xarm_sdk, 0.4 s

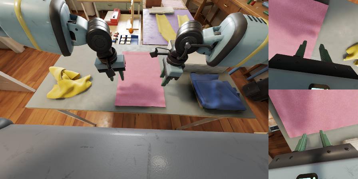R 476 -131 70, 0 8 -100, 100 -1 0, 43. L 475 97 74, 3 -9 -100, -6 99 -9, 43. Base. Camera 202 2 428, 51 2 -86, 4 -100 0
right.set_servo_cartesian([476.1, -131.2, 69.5, 179.9, -4.7, 89.7])
right.set_gripper_position(331)
left.set_servo_cartesian([475.3, 97.3, 73.7, -174.9, 1.3, -176.7])
left.set_gripper_position(332)
base.move(0.0, 0.0, 0.0)

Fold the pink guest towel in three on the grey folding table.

right.set_servo_cartesian([478.9, -131.2, 64.0, 179.9, -4.7, 89.7])
left.set_servo_cartesian([477.9, 97.5, 67.3, -175.2, 2.7, -194.7])
base.move(-0.1, 0.0, 0.0)
